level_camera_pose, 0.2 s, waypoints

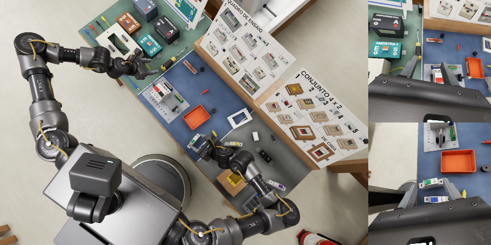R 66 1215 164, -51 75 43, 64 0 77, 65. L -156 1125 519, 61 71 37, 52 0 -85, 58. Base. Camera 2184, 0 98 21, 100 0 0
R517804291449575543564500577065 L461781380561571537552500415058 B500500500

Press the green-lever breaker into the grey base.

L461781380561571536552500414058
